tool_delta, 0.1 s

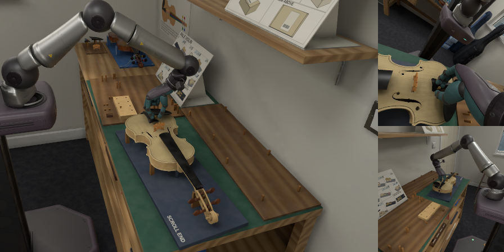R -80 639 1125, 0 100 -1, -100 0 -1, 13, tips 14 33 124, 24 61 126, 6 61 125, -10 40 66, -21 39 59. Base. Camera 775, 4 52 86, 100 -8 0

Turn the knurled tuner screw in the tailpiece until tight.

R500500500500500500497t501503500i500497499m500498500r500500500l500500500 B500500500
